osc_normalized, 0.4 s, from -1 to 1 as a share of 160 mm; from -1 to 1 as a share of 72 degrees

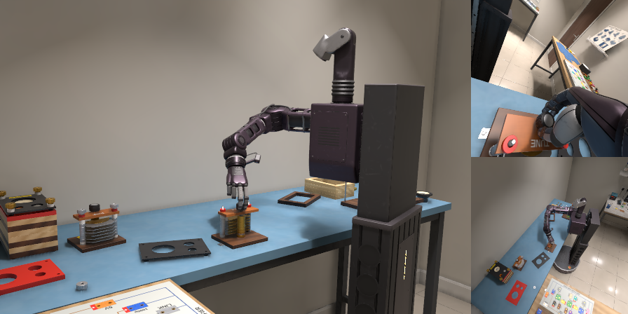R 280 185 115, -1 1 -100, -71 70 2, 21, tips 12 23 104, 22 56 105, 6 57 105, -8 34 51, -15 29 50. Base. Camera -515 1193 455, 62 -77 -15, -77 -63 1

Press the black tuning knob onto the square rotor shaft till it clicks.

[-0.007, -0.002, -0.088, 0.000, 0.000, 0.000, 0.85, 0.000, 0.000, 0.000, 0.000, 0.000, 0.000, 0.000, 0.000, 0.000, 0.000, 0.000, 0.000, 0.000, 0.000, 0.000, 0.000, 0.000, 0.000]
